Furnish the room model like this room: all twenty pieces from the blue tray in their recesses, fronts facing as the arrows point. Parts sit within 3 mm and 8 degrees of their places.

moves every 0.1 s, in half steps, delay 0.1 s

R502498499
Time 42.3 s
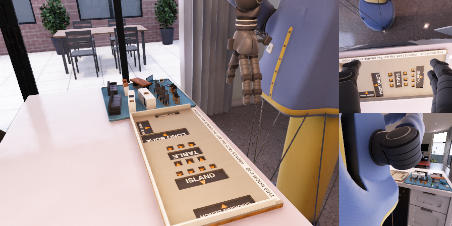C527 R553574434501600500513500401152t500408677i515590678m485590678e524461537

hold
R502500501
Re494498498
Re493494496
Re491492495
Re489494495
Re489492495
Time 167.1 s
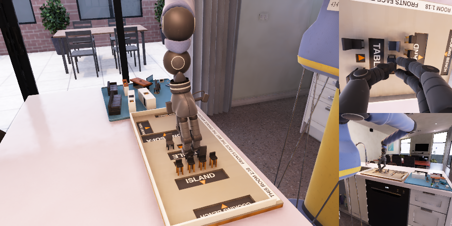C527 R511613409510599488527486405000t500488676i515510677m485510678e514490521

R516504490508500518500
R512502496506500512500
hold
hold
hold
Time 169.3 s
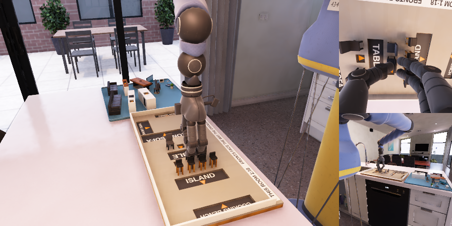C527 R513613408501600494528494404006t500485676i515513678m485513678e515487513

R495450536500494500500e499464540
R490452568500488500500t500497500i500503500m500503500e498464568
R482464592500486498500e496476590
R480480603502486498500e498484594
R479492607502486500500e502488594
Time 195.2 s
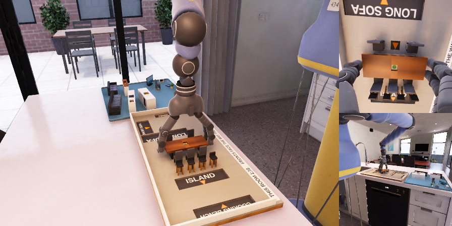C527 R510617421501600501596499528146t500412676i515581678m485581678e515481517

Rt500501500
Ri500501500
R502494500
R502476502
R502456508
R497442534
R490440564500498500500t500505500i500496500m500496500e502460568
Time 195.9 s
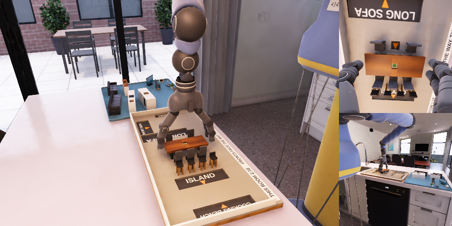C527 R510614422501600501596499528150t500413676i515586678m485586678e515478518

R484452588t500512500i500488500m500488500e502466586
R480470601502496498500t500512500m500488500e504474590
R479486607t500509500i500489500m500489500
R479494607502496498500t500506500i500489500m500489500
R481496606t500505500i500489500m500488500
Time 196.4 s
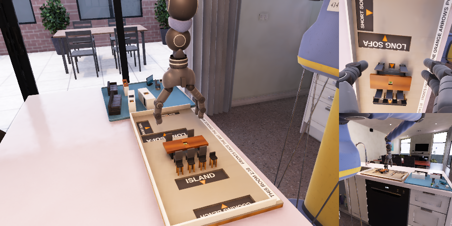C527 R505602446501600500595499530125t500425677i515573678m485573678e516469542

R481496608t500505500i500489500m500488500e514496596
R481498608502498500500t500507500i500489500m500488500e518492594
R481498606502496500500t500508500i500489500m500488500e520498590
R481498606502496498500t500509500i500489500m500488500e524500593
R480496604t500509500i500488500m500488500e526504587
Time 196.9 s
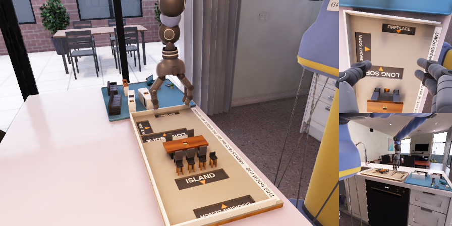C527 R499602475502600501594498533099t500434677i515557678m485556678e521467568

R481498606502498500500t500509500i500488500m500488500e528504583
R481498606502496500500t500509500i500488500m500488500e532504585
R481496606t500509500i500488500m500488500e534504579
R481496606502498498500t500511500i500488500m500488500e536504577
R480496604t500512500i500487500m500488500e536506573
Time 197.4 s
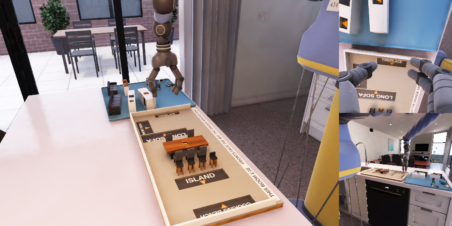C527 R493602505503600501594497535069t500448677i515540678m485538678e530467593

R481498606502496500500t500512500i500487500m500488500e540508575
R481496606t500512500i500487500m500488500e542526579
R481496608502498500500t500512500i500488500m500489500e542538577
R481496608502498500500t500513500i500494500m500494500
R481498606502496500500t500513500i500495500m500496500
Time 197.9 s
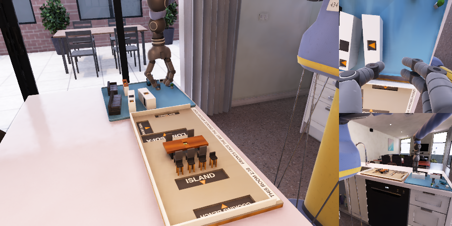C527 R487602534503600501593496538034t500465677i515522679m485521678e541472614

R480496604t500513500
R480498604502498500500t500502499i500496499m500496499e537512547
R482502604502498500500t500503500i500499500m500499500e533510539
R480504602502496500500t500502500e531512535
R484510586t500504500i500501500m500501500e523512525
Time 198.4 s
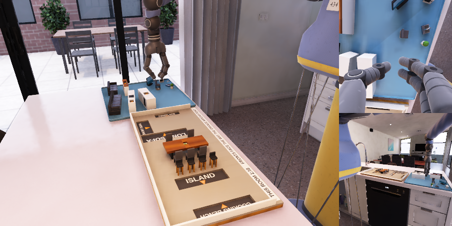C527 R481603564504600501591496540016t500478676i515516678m485516678e553475629

R488516570
R493520542502498500500
R499520522
R502510506
R502500500
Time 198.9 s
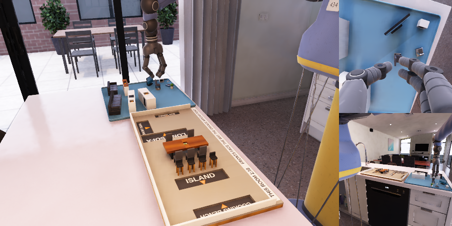C527 R478608580505600502591495542013t500481677i515517678m485517678e557478633

hold
hold
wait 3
R504494496
hold
R502496498
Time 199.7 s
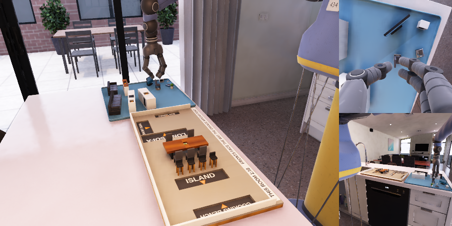C527 R478608580504600502591495542013t500481677i515517678m485517678e557478633

hold
hold
R504504498500502500500
R506512498e498520502
R506520498e498530504
R504524500e496532502
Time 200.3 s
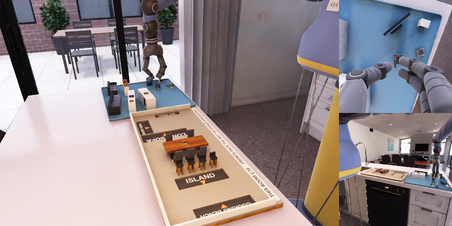C527 R478610580505600502591495541013t500481677i515517678m485517678e557480634

R502518498e494522498
R502512498e496512498
R504504498e496502496
hold
hold
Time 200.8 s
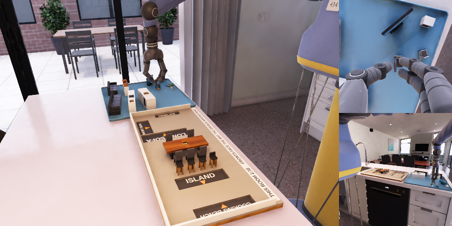C527 R478615580505600502591495541013t500481677i515517678m485517678e556484634

Rt500504500i500496500m500496500
Rt500505500i500495500m500495500
Rt500505500i500495500
Rt500505500i500495500m500495500
Rt500505500i500495500m500495500
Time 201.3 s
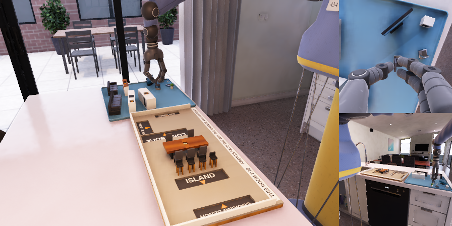C527 R478615580505600502591495541005t500486677i515513678m485513678e556484634

Rt500501500i500495500m500495500
Rt500503499i500498499m500498499
Rt500508496i500495497m500495497
Rt500513494i500492496m500492496
Rt500513494i500491496m500491496
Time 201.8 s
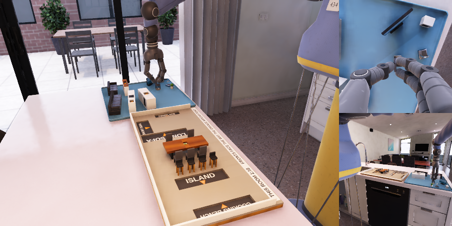C527 R478615580505600502591495541001t500487677i515510678m485511678e556484634

Ri500491496
Rm500490496
hold
hold
R502476498500502500500
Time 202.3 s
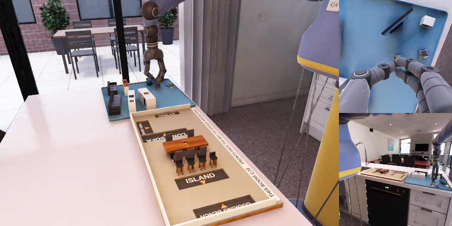C527 R478615580505600502591495541000t500489676i515510678m485510678e556484634

R504452494500506500500
R507428476500518502500
R511416456500528502500
R516426430502534502500e486478482
R520444408502536502500e471476467
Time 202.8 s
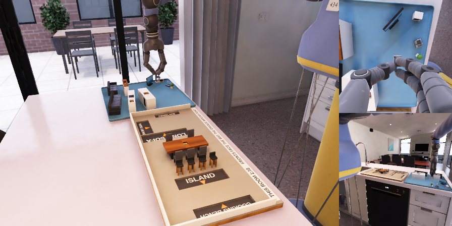C527 R479600574503600501596497527000t500489676i515510678m485510678e558480635

R522468393502534500500e461482457
R521484391502534500500e455490449
R521492389502534500500e455494449
R523496389500536502500e453494441
R521496391500536502500
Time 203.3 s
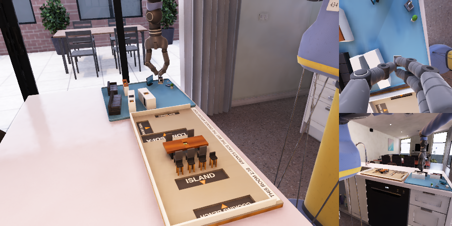C527 R484594545503600503600498494000t500489676i515510678m485510678e548475623

R523496389500536502500
R523498389502534500500e452474423
R521496389502534500500e452468413
R521494385502536502500e454484415
R523498389500536502500e458502421
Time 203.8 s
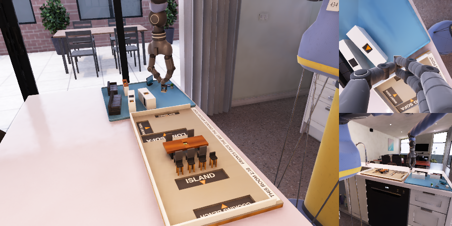C527 R489594516503600505592499462000t500489676i515510678m485510678e535469603

R521498391500534500500
R521496389500536500500e462490407
R521498389502536500500e466476397
R523496387502534500500e470486399
R523496387502534500500e472506407
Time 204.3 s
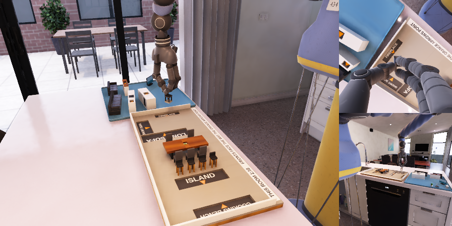C527 R494594486504600506575501434000t500489676i515510678m485510678e524466578

R523496389500536500500e474518409
R521498391500536500500e478512407
R521498393502534500500e486490396
R523500389502534500500e489490392
R521504389502534500500e490514400
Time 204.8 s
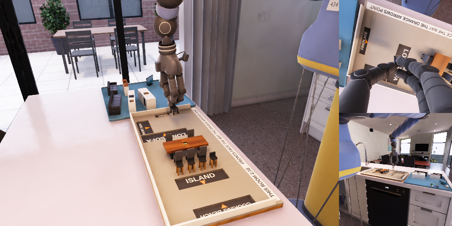C527 R500594456506600507549503413000t500489676i515510678m485510678e518465550

R521516395500534500500e490532408
R520530405500532500500
R514546436500524500500
R509558470500514500500
R504550492
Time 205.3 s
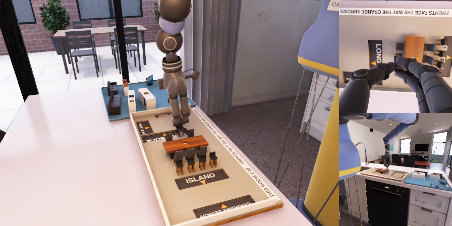C527 R504603433509599507524504403000t500489676i515510678m485510678e516472526

R502534500
R502516500
hold
hold
hold
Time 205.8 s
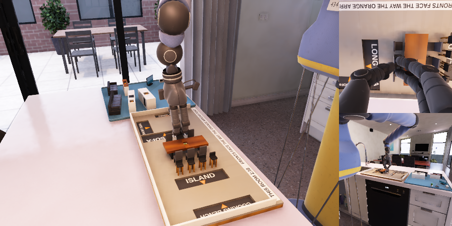C527 R504609433509599506523504403000t500489676i515510678m485510678e515479524

hold
hold
R504498500
R504498502
hold
hold
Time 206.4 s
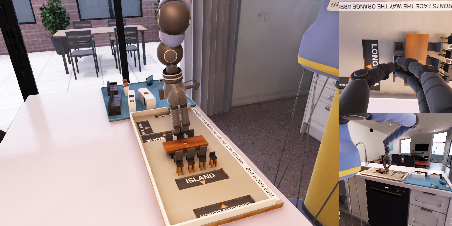C527 R504610433509599506523504403000t500489676i515510678m485510678e515479525

hold
R502504498
R504510496
R504510498e500506492
R504504498
R502500496
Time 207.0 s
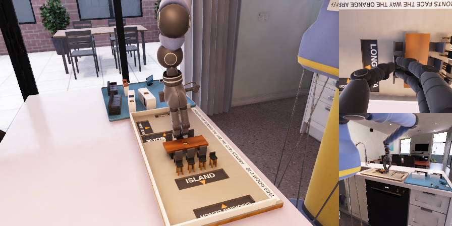C527 R504612433509599506523504403000t500489676i515510678m485510678e515479524

R500500494498500500500
R504502500492500504500
R508504508486500508500
R510504514482500510500
R508504512484500508500
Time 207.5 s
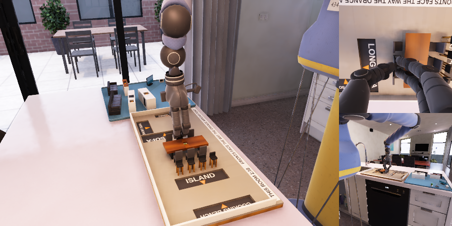C527 R504613433505600499523498403000t500489676i515510678m485510678e514480529

R506502508490500504500
R504500500496500502500
hold
hold
Rt500509496i500494498m500492497
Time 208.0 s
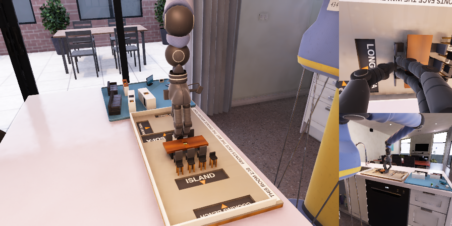C527 R505613434502600493523493403000t500489676i515510678m485510678e514482538

Rt500503499i500498499m500497499
Rt500499500i500501500m500501500
Rt500498500i500502500m500502500
Rt500497500i500503500m500503500
hold
Rm500502500
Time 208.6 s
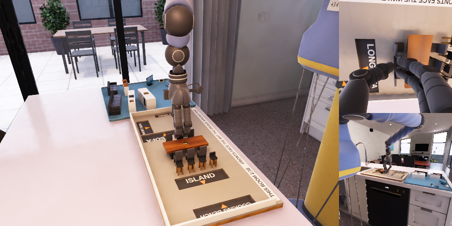C527 R505614434502600493523493403003t500486676i515512678m485513678e514482538

Rt500499500i500501500
R502494500t500499500i500501500m500501500
R502478500t500499500i500501500
R500462504i500501500
R493450528
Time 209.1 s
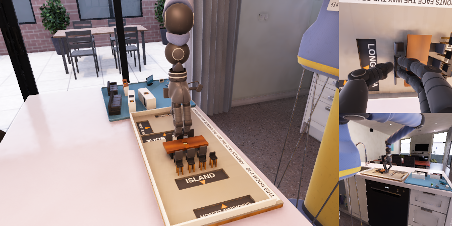C527 R505611435502600493523493403008t500484676i515514678m485515678e514481538

R481450558502498500500t500496500i500504500m500504500e509464554
R472460581502496500500t500487500i500512500m500512500e512468570
R468478591502496500500t500480500i500520500m500520500e512484576
R466490597502496500500t500475500i500526500m500526500e512496576
R466496595504496500500t500473500i500528500m500528500e514496574
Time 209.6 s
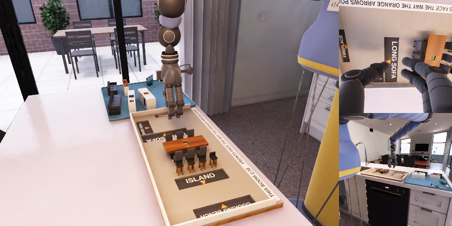C527 R498602454502600494526493404036t500470677i515528678m485528678e517473554

R466496595504496500500t500472500i500529500m500529500e516498570
R466496595504496502500t500472500i500529500m500529500e518500572
R466496597502496502500t500473500i500528500m500528500e520500570
R466498597502496500500t500472499i500528499m500526499e522498568
R466498599502496500500t500476499i500520500m500519500e524498565
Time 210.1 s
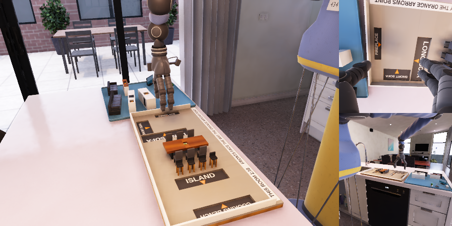C527 R488602480501600495530495405120t500428677i515571679m485571679e522472575

R466496597504496502500t500487500m500512500
R466496595504496502500t500496501i500508500m500509500
R466496595504496502500t500496500e523502553
R466498597t500498500e523500549
R466500597502496500500e523502547
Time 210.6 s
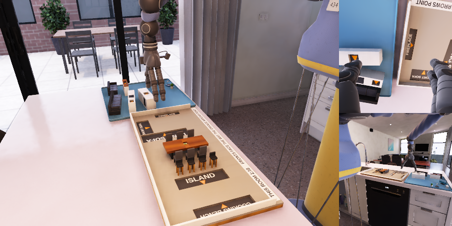C527 R478602507501600497533497406152t500408677i515591678m485590678e529471592

R468506595502496500500
R470510587504496502500
R476518573
R481524554502498502500
R489526532e502538516
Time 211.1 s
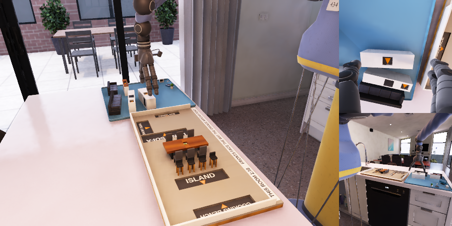C527 R470606530501600499536498407152t500408677i515591678m485591679e535473604

R496522514e498542510
R502512504
hold
hold
hold
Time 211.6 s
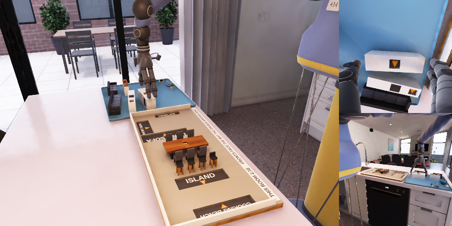C527 R469610534500600499537499407152t500408677i515591678m485591679e536479607

hold
R502498498
hold
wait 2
Rt500498499i500501499m500502499
Rt500491495i500509495m500509495
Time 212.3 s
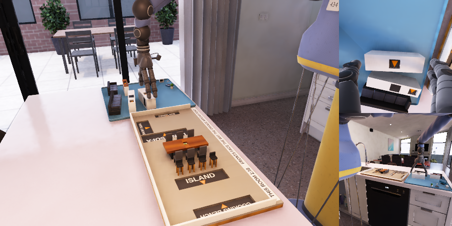C527 R468610534500600499537499407152t500408677i515591678m485591679e535479607

Rt500481488i500519489m500519489
Rt500477482i500524484m500524484
Rt500479483i500521485m500520485
Rt500488489
R504496498t500495495i500506495m500506495
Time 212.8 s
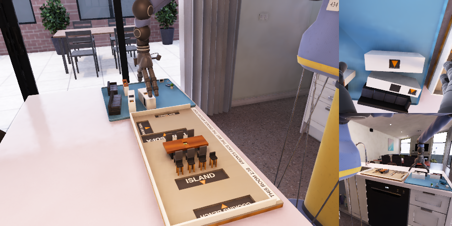C527 R468610534500600499537499407152t500383659i515615663m485615663e535479607

hold
hold
R500504498t500509509i500491506m500490507
R498512498t500512511i500487509m500487509
R500518498t500512510
R502518498t500515511i500491506m500492506
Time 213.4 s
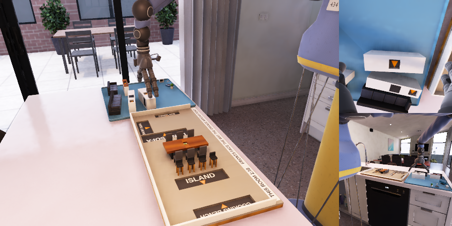C527 R468612534500600499537499407152t500387662i515612665m485611665e535480607

R504518500t500513509i500487508m500487508
R504514500t500507504i500493504m500493504
R504510498t500505503i500494504m500492505
R502506498i500496502m500496502
Rt500503502i500498501
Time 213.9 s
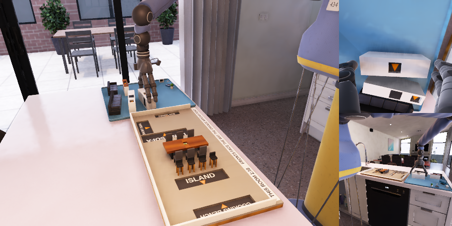C527 R468617534500600499537499407152t500402673i515598673m485598674e534482606

Rt500501501i500498502m500498501
Rt500503501i500498501m500497502
Rt500510504i500493503m500491504
Rt500505502i500494503m500495502
Ri500497502m500495501
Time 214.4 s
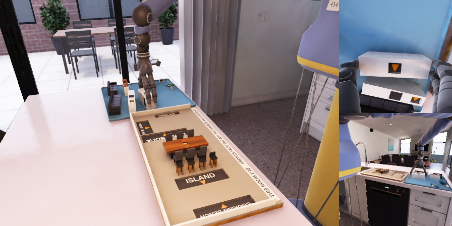C527 R468617534500600499537499407152t500409677i515592676m485590678e534483606

Rt500495498i500494501m500499500
hold
Ri500495500m500501500
Rt500507503i500498501m500496501
Rt500516506i500492503m500489503
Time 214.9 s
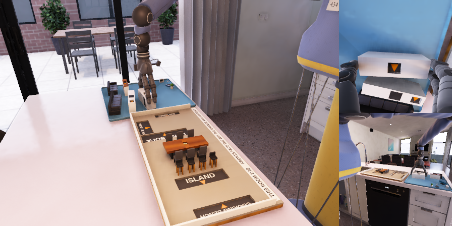C527 R468617534500600499537499407152t500405675i515586678m485589678e534483606

Rt500524508i500486505m500482505
Rt500522506i500482505m500483504
Ri500482505
Rm500483504
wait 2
R504478498
R504454498502498500500
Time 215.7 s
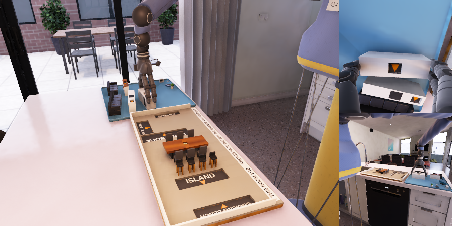C527 R468617534500600499537499407152t500411677i515585679m485585679e534483606

R506424492502492500500e506464500
R508404482500484500500e506454496
R515402462500478500500e502454488
R523412441502476500500e491456470
R530438421502474498500e481466454
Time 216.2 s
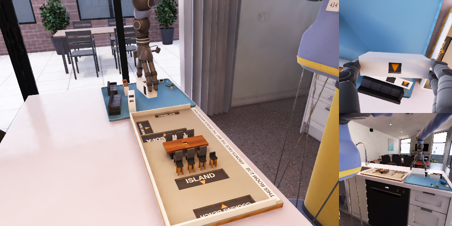C527 R469599530500600499546499411152t500411677i515585679m485585679e536473606

R534458405502474498500e475476445
R536476401502474498500e470484437
R538486399502474498500e470488435
R540492397500474498500e470492431
R540494399500474500500e472494431
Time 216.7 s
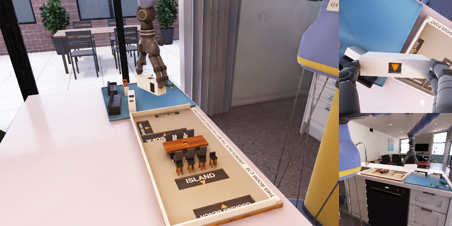C527 R478589506501600501566500425152t500411677i515585679m485585679e530465591

R540496399500474500500e472496425
R540496399500474500500e474494421
R540496397500474498500
R540496397500474498500
R538496397500474500500
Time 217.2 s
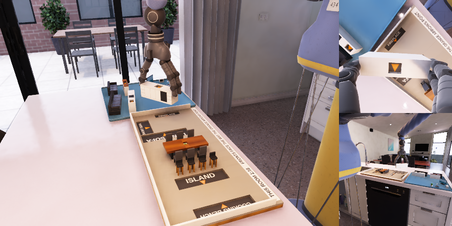C527 R487589478501600502583500444152t500411677i515585679m485585679e523462570

R540496397500474500500e484494410
R540496399500474500500
R540494399500474500500
R538496399502474500500
R540496399502474500500t500520506m500482505e496498402
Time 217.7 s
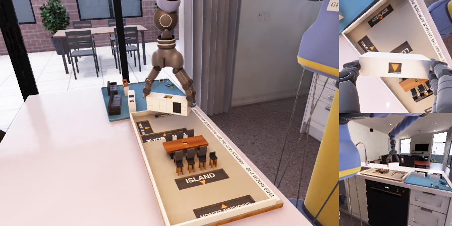C527 R497589451501600503594500466152t500411677i515585679m485585679e519461546

R540498397500474500500e500498404
R540496399500474502500e504500404
R540496399500474502500e508502402
R540496399500474500500e512502402
R540498399500474500500e514506402
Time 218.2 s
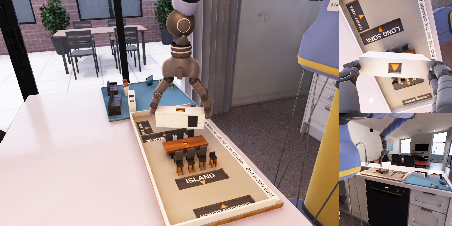C527 R507589424500600505599501490152t500410677i515585679m485585679e519460518

R540502399500474500500e518508402
R538510401500474502500e520514402
R538524405500474502500e522522401
R532544419500474502500e520532411
R525562437500476500500e514544430
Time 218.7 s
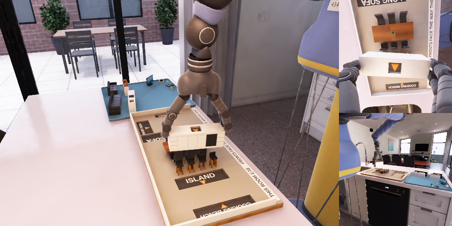C527 R516592397498600506599501515152t500410677i515585679m485585679e525461491

R515568466498484500500e505550454
R506564488498492502500
R502548500
R502532502
R502514500
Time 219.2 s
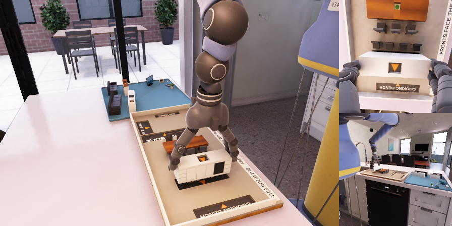C527 R519609388497600505596501527152t500410677i515585679m485585679e526472480

hold
hold
hold
R504502500502500500500
R504506500504500500500
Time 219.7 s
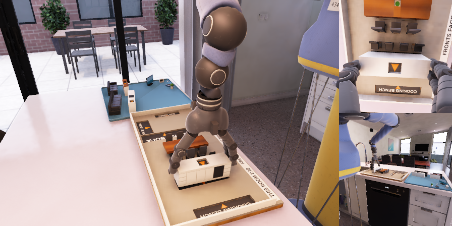C527 R519612388497600505596501527152t500410677i515585679m485585679e526474480

R504506500
R504502498
R508500496
R510498496t500519505
R510498496
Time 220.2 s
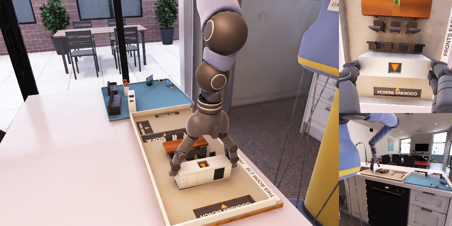C527 R520614388497600507596501527152t500410677i515585679m485585679e527475478

R506498498498500500500
R502502500496500498500
R500504504494500496500
R498504506492500496500
R496502506492500496500
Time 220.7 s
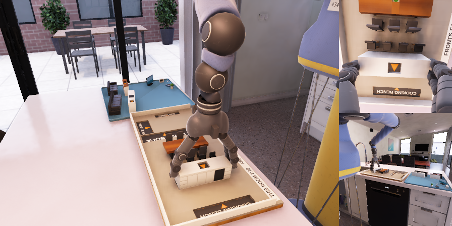C527 R520615388499600503596500528152t500410676i515584679m485584679e526476480

R498500502496500496500
hold
hold
hold
hold
